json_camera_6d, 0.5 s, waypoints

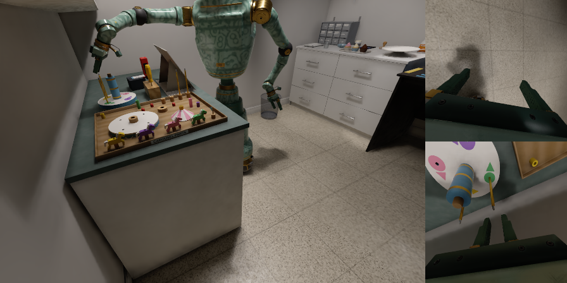R -615 -378 1030, -46 79 41, 19 54 -82, 24. L 537 -278 1611, 46 84 29, 13 26 -96, 110. Base. Camera 1233, -6 -83 -55
{"right": {"position": [-0.615, -0.378, 1.030], "rotation": [0.866, 0.306, 0.396, 0.188, 0.535, -0.824], "gripper": 0.024}, "left": {"position": [0.537, -0.278, 1.611], "rotation": [0.877, -0.480, -0.008, 0.133, 0.258, -0.957], "gripper": 0.110}, "base": [0.000, 0.000, 0.000]}

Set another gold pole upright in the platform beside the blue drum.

{"right": {"position": [-0.413, -0.403, 1.043], "rotation": [0.930, 0.002, 0.368, 0.315, 0.514, -0.798], "gripper": 0.024}, "left": {"position": [0.537, -0.278, 1.611], "rotation": [0.877, -0.480, -0.008, 0.133, 0.258, -0.957], "gripper": 0.110}, "base": [0.000, 0.000, 0.000]}
